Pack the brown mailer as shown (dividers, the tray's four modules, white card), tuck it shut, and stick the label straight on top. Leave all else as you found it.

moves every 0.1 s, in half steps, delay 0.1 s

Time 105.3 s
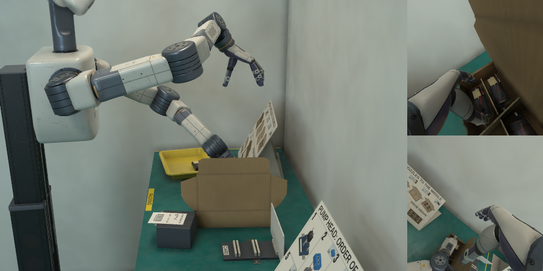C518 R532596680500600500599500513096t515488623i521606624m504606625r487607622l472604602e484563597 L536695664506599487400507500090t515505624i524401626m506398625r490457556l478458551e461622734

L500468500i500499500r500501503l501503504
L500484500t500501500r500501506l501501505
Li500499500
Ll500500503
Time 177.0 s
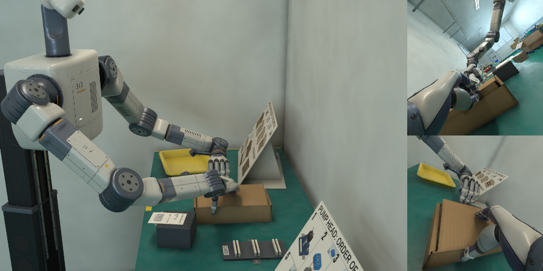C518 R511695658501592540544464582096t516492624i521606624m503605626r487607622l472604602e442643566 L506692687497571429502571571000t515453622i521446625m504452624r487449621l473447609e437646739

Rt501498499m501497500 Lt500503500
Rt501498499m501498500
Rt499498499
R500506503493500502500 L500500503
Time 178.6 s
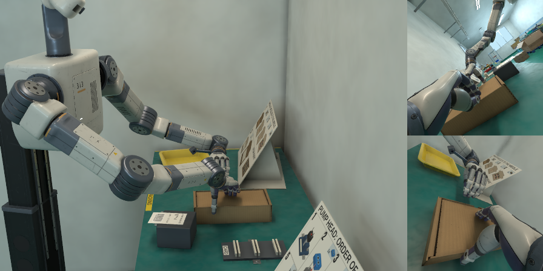C518 R512697659502598521544481588096t515488623i521606624m506606625r487607622l472604602e448635569 L507691690498571429502571571000t515457623i522447625m504450625r487449621l473447609e437645740

hold
Rm499499500 Li499502499m500501500
Lt500499500
hold
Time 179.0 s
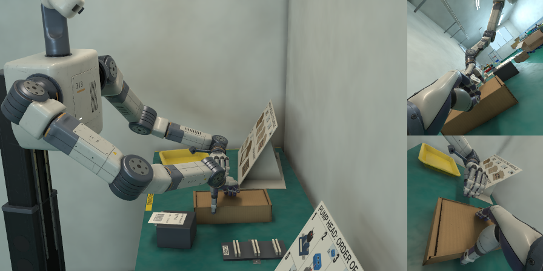C518 R512697659502598520544481588096t515488623i521606624m505606626r487607622l472604602e448635569 L506691690498571429502571571000t515457623i521447625m504451625r487449621l473447609e437645740

Lt500498500
hold
L500500500
R501484499m498499500
R500460500
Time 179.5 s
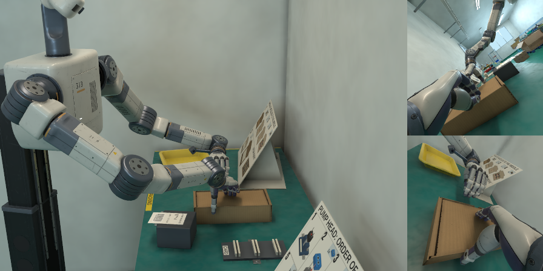C518 R511696659501598520544482588096t515488623i521606624m504606626r487607622l472604602e449635568 L506691690498571429502571571000t515457623i521447625m504451625r487449621l473447609e437645741

R501442501m499500500
R500444500m501501500
R500462500
R500488500500500500500
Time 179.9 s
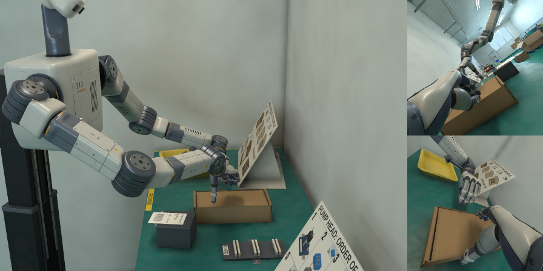C518 R511685659501598520544482588096t515488623i521606624m504606626r487607622l472604602e451631565 L506691690498571429502571571000t515457623i521447625m504451625r487449621l473447609e437645741

hold
hold
R500500500
B498505498
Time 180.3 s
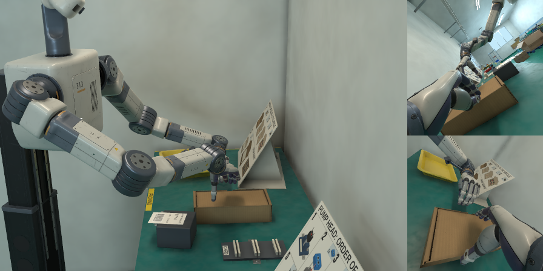C518 R512685659502598520544482588096t515488623i521606624m504606626r487607622l472604602e451630565 L506691690498571429502571571000t515457623i521447625m504451625r487449621l473447609e437645741

B495517493
B491531487
B486543482
B484551479
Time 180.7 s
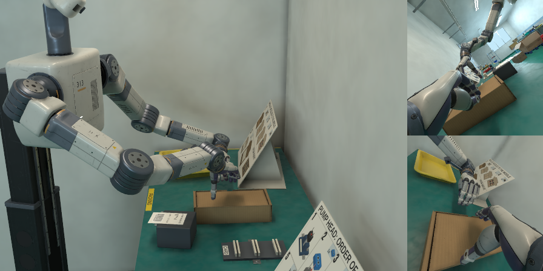C518 R512685666502598520548481586096t515488623i521606624m504606626r487607622l472604602e448631574 L508691697495571430504571571000t515457623i521446625m504451625r487449621l473447609e440645751

B482556477
B480555477
B480552478
B483544481
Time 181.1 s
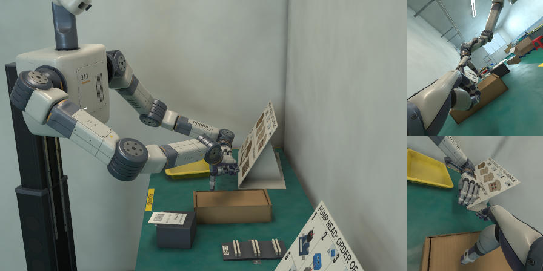C518 R512685683504598519553482582096t515488623i521606624m504606626r487607622l472604602e442631596 L510691715491571430509571570000t515457623i521446625m504451625r487449621l473447609e446645772

B487533485
B491520490
B496508496
hold
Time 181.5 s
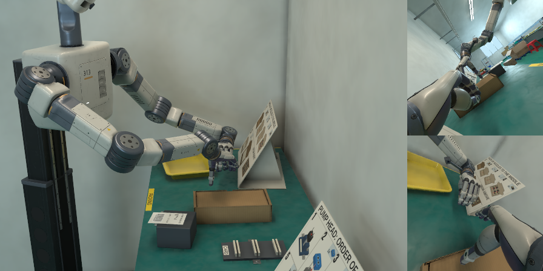C518 R512685691504598519556482581096t515488623i521606624m504606626r487607622l472604602e439630605 L511691722488570430512571569000t515457623i521446625m504451625r487449621l473447609e449645781

hold
hold
hold
hold
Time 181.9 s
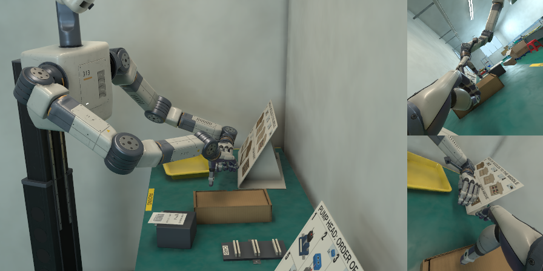C518 R512685689504598519556482581096t515488623i521606624m504606626r487607622l472604602e439630604 L511691721488571430511571570000t515457623i521446625m504451625r487449621l473447609e449645780

hold
hold
hold
hold
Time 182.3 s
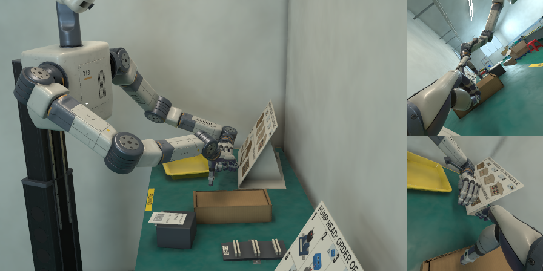C518 R512685690504598519556482581096t515488623i521606624m504606626r487607622l472604602e439630604 L511691721488571430511571570000t515457623i521446625m504451625r487449621l473447609e449645781

R471494487504510496500t500505501i500495501m500494499r500494500l500496502
R441486475505522491500t500512501i500488501m500488499r500488500l500491505
R428482469508526491500t500513501i500486501m500488500r500488500l500492504
R430480470510524490500t500513500i500488500m500487500r500488500l500494503
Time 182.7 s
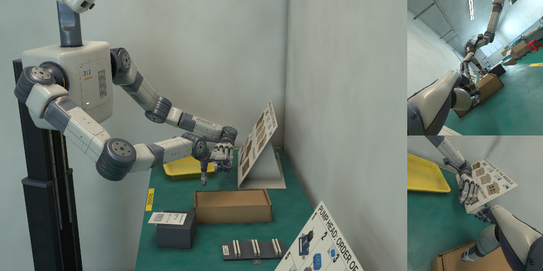C518 R504683686511597521563477574087t515496624i521597626m504598625r488598622l472599605e434633596 L511691721488571430511571570000t515457623i521446625m504451625r487449621l473447609e449645781

R432484470510524490500t500512500i500488500m500487501r500488500l501492503
R435486470510524490500t500513500i500488500m500488500r500488500l501492503
R438490467507524490500t500513500i500488500m500488500r500488500l500490502
R438492461507526490500t500512500i500488500m500488500r500488500l500487500
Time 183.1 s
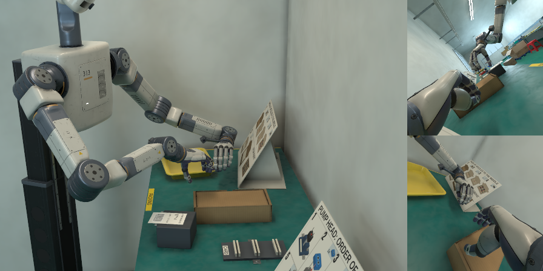C518 R488679678524594525575465557053t515513624i521580626m504581625r488582622l473588610e409647585 L511691721488571430511571570000t515457623i521446625m504451625r487449621l473447609e449645781

R440494458505526488500t500510500i500488500m500488500r500488500
R440496456505524488500t500509500i500495500m500495500r500495500l500491499
R443500453505524488500t500502500i500496500m500495500r500495500l500495500
R446502452502524489500t500503500r500497500l500494500
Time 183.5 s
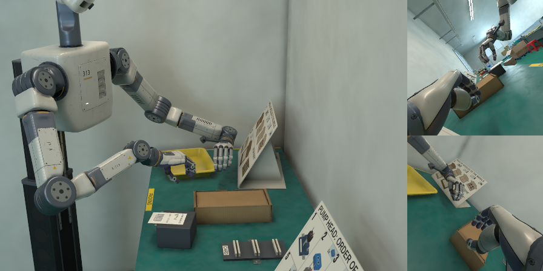C518 R477677670536590524580457542032t515523624i521570626m504571625r488572622l473576609e391654583 L511691721488571430511571570000t515457623i521446625m504451625r487449621l473447609e449645781

R446506452502524489500i500497500m500498500
R447508451502526486500t501510498i500493499m500497499
R450512448501526487500t500503499i500498499m500498499
R454516449501526487500t500499500i500501500m500499500
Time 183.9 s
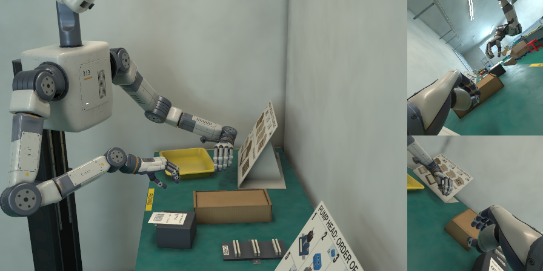C518 R464678657550585517582448523021t516529623i521564625m504567625r488569622l473571609e359658586 L511691721488571430511571570000t515457623i521446625m504451625r487449621l473447609e449645781

R458520448501526487500m500501501
R461524448499524486500e396490551
R466528449498524487500i500501500e402488567
R467534447498526487500e404488594
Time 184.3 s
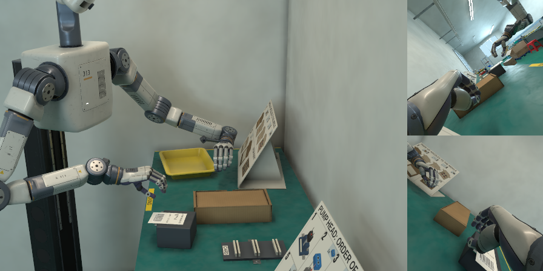C518 R456683645560579508579439508028t515525624i521568625m504568626r488569622l473571609e336656597 L511691721488571430511571570000t515457623i521446625m504451625r487449621l473447609e449645781

R473534450498524487500
R474534451498522487500
R477534460498520493500e461490581
R479530470497516494500e493490469
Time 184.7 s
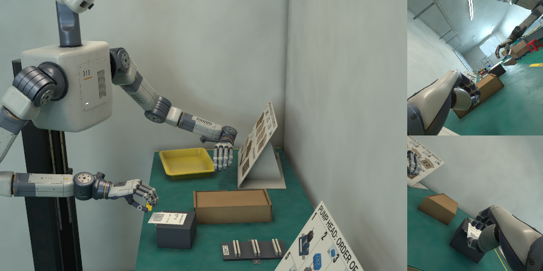C518 R450690634566575496575434495028t515525624i521568625m504568626r488569622l473571609e321653620 L511691721488571430512571570000t515457623i521446625m504451625r487449621l473447609e449645781

R488516469497514492500e504494443
R489514471500512492500e502494466
R491510483500508494500
R495504493
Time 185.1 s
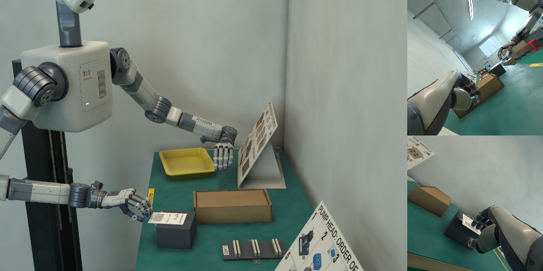C518 R448693628570571490570430490028t515525624i521568625m504568626r488569622l473571609e321652612 L511691721488571430511571570000t515457623i521446625m504451625r487449621l473447609e449645781

hold
hold
hold
hold
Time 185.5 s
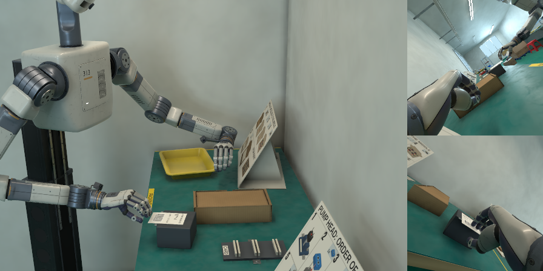C518 R447693628570571489570429490028t515525624i521568625m504568626r488569622l473571609e321652611 L511691721488571430511571570000t515457623i521446625m504451625r487449621l473447609e449645781

hold
R513500498t500502500i500498500m500497499r500497500l500498500
R528500496500502500500t500504500i500496500m500494499r500495500l500495500
R535500494t500504500i500496500m500495500r500495500
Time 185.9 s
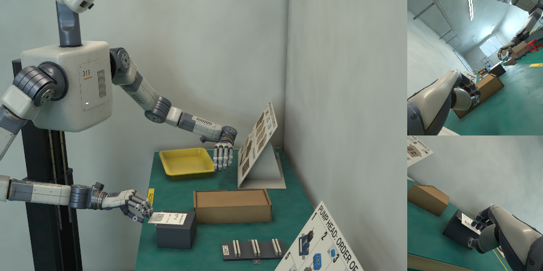C518 R449693627570571489570429490026t515526624i521567625m504567625r488567622l473570609e322652612 L511691721488571430512571570000t515457623i521446625m504451625r487449621l473447609e449645781

R531500496t500504500i500495500m500496500r500495500l500495500
R518500498t500504500i500495500m500496500r500495500l500496500
Ri500495500m500495500r500495500l500496500
Rt500503500i500495500m500495500r500495500l500496500
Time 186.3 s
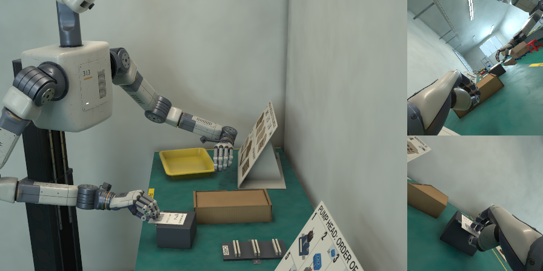C518 R455693627570571489570429489014t515531624i521560625m504560625r488560622l473563609e326656615 L511691721488571430511571570000t515457623i521446625m504451625r487449621l473447609e449645781

Rt500504500i500495500m500495500r500495500l500496500
Ri500495500m500495500r500495500l500496500
Rt500504500i500495500m500495500r500495500l500496500
Rt500505500i500495500m500500499r500495500l500496500
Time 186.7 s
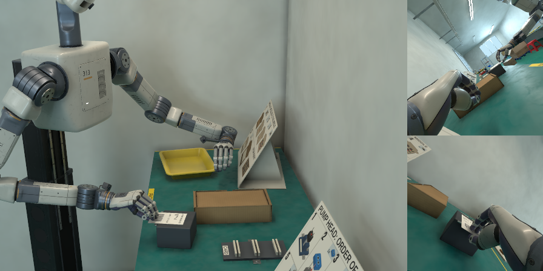C518 R455693627570571489570429489008t515533625i521555626m504556626r488554622l473559609e326656615 L511691721488571430512571570000t515457623i521446625m504451625r487449621l473447609e449645781

Rt500504499i500498499m500498499r500496500l500493500
R501502499t500508497i500497498m500497498
Rr500498499
Rt501510497i500496498m500496499l500497500
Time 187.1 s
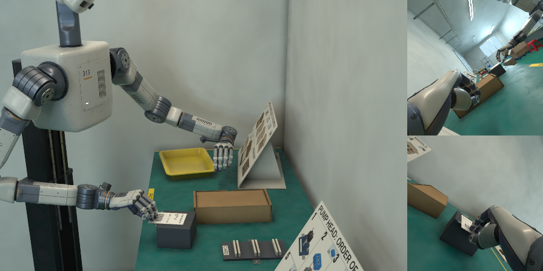C518 R455693627570570489570429489005t515534624i521553625m504555625r487551622l473552609e326656615 L511691721488571430512571570000t515457623i521446625m504451625r487449621l473447609e449645781

Ri500496499
R501500499t501509498
R504490498
R508476497t501509498i499496499
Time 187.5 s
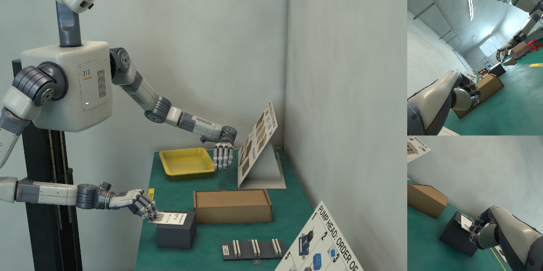C518 R455693627570570489570429490003t515536624i521553625m504555625r487551622l472550609e326656615 L511691721488571430512571570000t515457623i521446625m504451625r487449621l473447609e449645781

R511468497t501510497i499495498
R513468498i499494498m500498499r500498499
R513468498t500508497i499493497m501497499r501497499
R514468497t500509497r500499500
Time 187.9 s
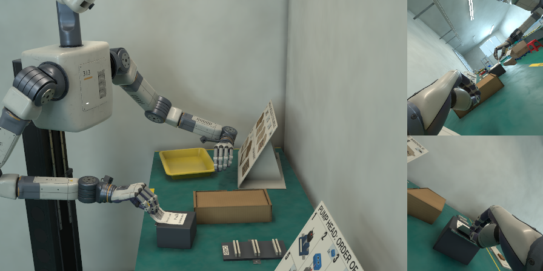C518 R457686626570571489570429489000t516540623i521552625m504552625r487549621l472550609e326656619 L511691721488571430511571570000t515457623i521446625m504451625r487449621l473447609e449645781

R514468497i500492497
R511468497m500497499
R507466498t500510497r500499500l500499500
R503466500i499493497
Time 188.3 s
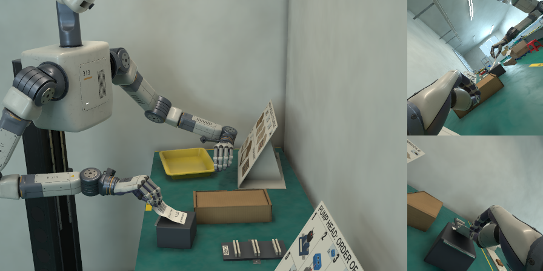C518 R460678626570571489570429489000t515540623i522551625m504552625r487549621l472550609e329657613 L511691721488571430511571570000t515457623i521446625m504451625r487449621l473447609e449645781

R503466500
R503468500
R500482500
R500494500
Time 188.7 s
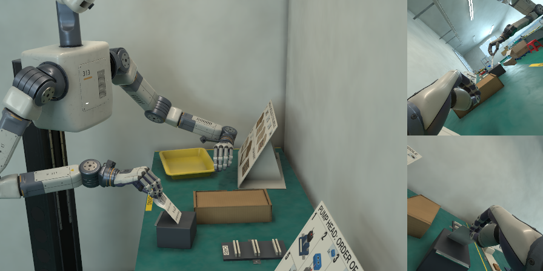C518 R460672626570571489570429489000t515540623i521551625m504552625r488548621l472549609e330656608 L511691721488571430511571570000t515457623i521446625m504451625r487449621l473447609e449645781

Ri499492497m500495498
hold
R507498498
R545488490503498500500
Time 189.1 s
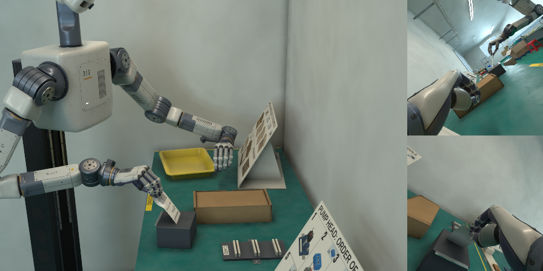C518 R460672626570571489570429489000t515540624i521551625m504552625r488548621l472549609e331657608 L511691721488571430512571570000t515457623i521446625m504451625r487449621l473447609e449645781

R583478481503494500500e595524436
R601474479503494500500e615520429
R603474481503494500500e615514443
R599474494503494500500
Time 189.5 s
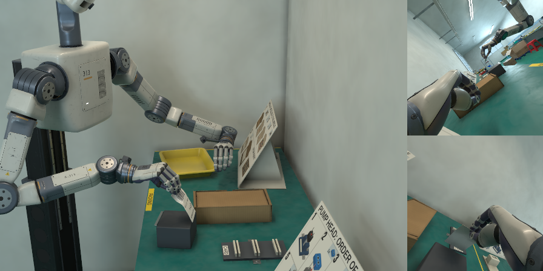C518 R481667622570571493570429490000t515540624i521551625m504551625r488548621l472549609e353661595 L511691721488571430511571570000t515457623i521446625m504451625r487449621l473447609e449645781

R595478506503492500500
R593486523503492500500
R592492536503494500500
R584498551503494500500
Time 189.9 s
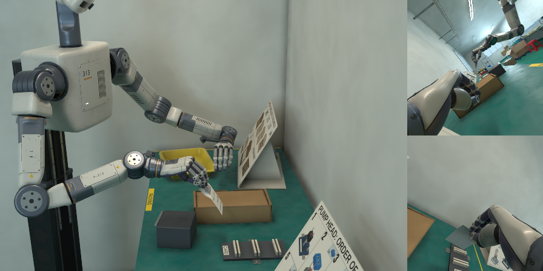C518 R502663626571571498571429493000t515540624i521551625m504551625r488548621l472549609e376663595 L511691721488571430512571570000t515457623i521446625m504451625r487449621l473447609e449645781

R575504564503494500500e579506541
R561508576503494500500e567506551
R550512584501494499500e553506563
R536518591501494499500e538508571
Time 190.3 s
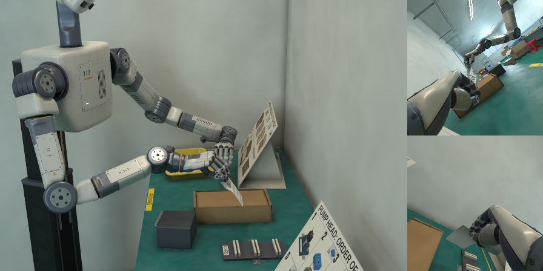C518 R516665642571571503571430495000t515540624i521551625m504551625r488548621l472549609e391664606 L511691721488571430512571570000t515457623i521446625m504451625r487449621l473447609e449645781

R526522595503494500500e530508574
R520522593503494500500e524506574
R517518584503496500500e518504566
R509512558503496500500e514500541
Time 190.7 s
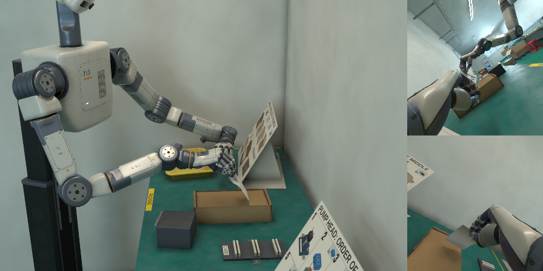C518 R521669661570571507571430496000t515540624i521551625m504551625r488548621l472549609e396665618 L511691721488571430512571570000t515457623i521446625m504451625r487449621l473447609e449645781

R504506525e509498511
R502502507e506498500
Re503498497
hold
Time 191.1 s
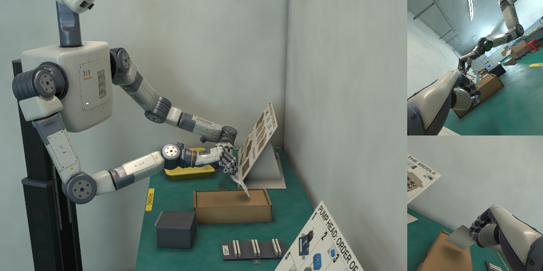C518 R522670666570570508571430496000t515540624i521551625m504551625r488548621l472549609e398665623 L511691721488571430511571570000t515457623i521446625m504451625r487449621l473447609e449645781

hold
hold
hold
hold
R500502497
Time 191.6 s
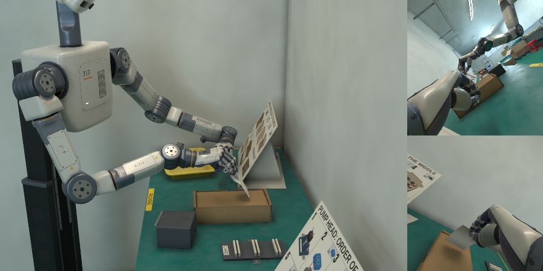C518 R522670666570571508571430497000t515540624i521551625m504551625r488548621l472549609e398665623 L511691721488571430511571570000t515457623i521446625m504451625r487449621l473447609e449645781

hold
hold
hold
Re508496486
Re521488460
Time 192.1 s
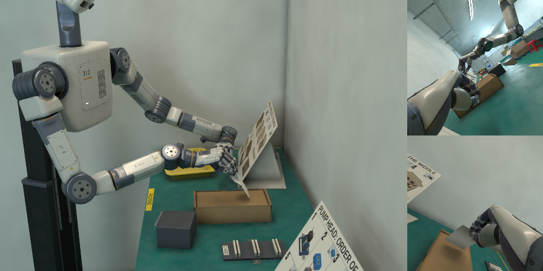C518 R522670666570571508571430496000t515540624i521551625m504551625r488548621l472549609e399665622 L511691721488571430512571570000t515457623i521446625m504451625r487449621l473447609e449645781

Ri499491496m500497498e533480441
Re539474438
Re542470440
Re545464443
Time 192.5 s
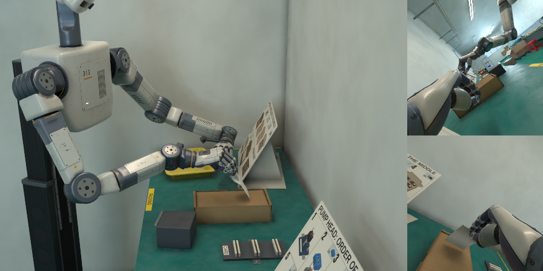C518 R522670666571570508571429496000t515540624i520551625m504552625r488548621l472549609e404661612 L511691721488571430511571570000t515457623i521446625m504451625r487449621l473447609e449645781

Re546460447
Re540464460
hold
hold
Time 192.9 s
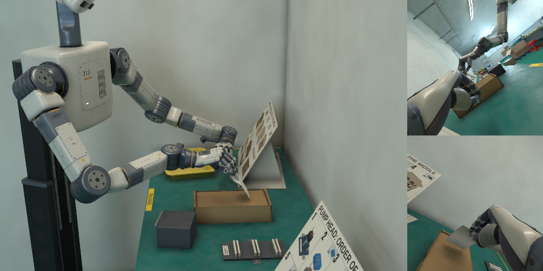C518 R522670666571570508571429496000t515540624i520550625m503552625r488548621l472549609e414653601 L511691721488571430511571570000t515457623i521446625m504451625r487449621l473447609e449645781

hold
hold
R496504507489502500500
R493510510480504501500
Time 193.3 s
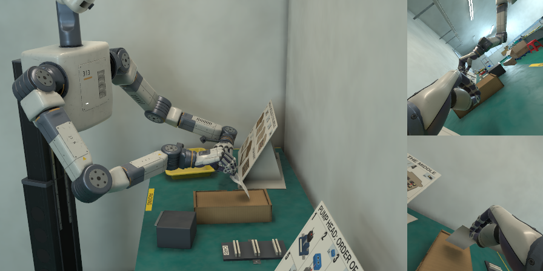C518 R521671666570571507571430497000t515540624i520550625m503552625r488548621l472549609e414653602 L511691721488571430512571570000t515457623i521446625m504451625r487449621l473447609e449645781

R492518509487502499500e503500508
R490528502
R483530498
R474528498
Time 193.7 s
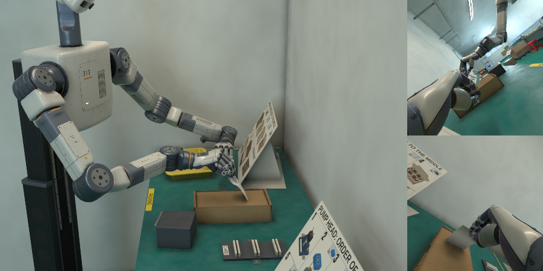C518 R519675667571571501571429502000t515540624i520550625m503552625r488548621l472549609e413654603 L511691721488571430511571570000t515457623i521446625m504451625r487449621l473447609e449645781

R472528498
R474530498
R477534501
R482534499e489508500
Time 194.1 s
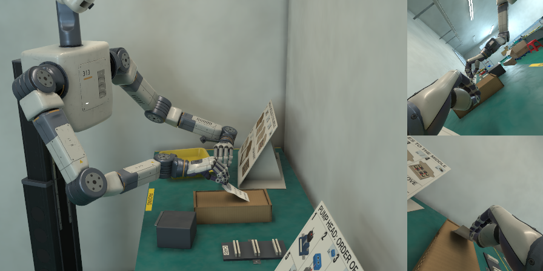C518 R514682667571571501570429502000t515540624i520550625m503552625r488548621l472549609e408657603 L511691721488571430512571570000t515457623i521446625m504451625r487449621l473447609e449645781

R484536499
R489534498t500509497m501497499
R493522499
hold
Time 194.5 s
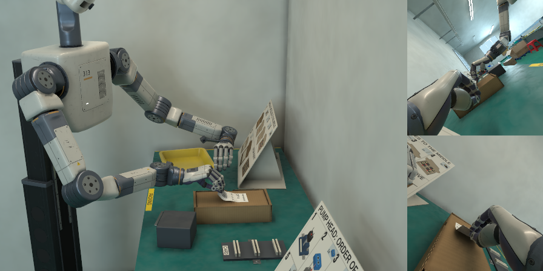C518 R510689667571570501570429502000t515540624i520550625m504552625r488548621l472549609e406658603 L511691721488571430511571570000t515457623i521446625m504451625r487449621l473447609e449645781

R500502500499500501500
hold
R500500500
hold
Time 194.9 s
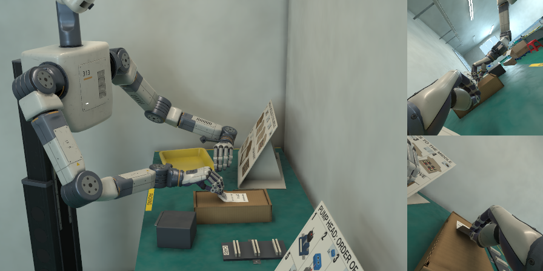C518 R510689667571571500571429502000t515540624i520550625m504552625r487548621l472549609e406658603 L511691721488571430511571570000t515457623i521446625m504451625r487449621l473447609e449645781

hold
hold
hold
hold
R504502498501500514500t500507497i500493497m500498499r500498499
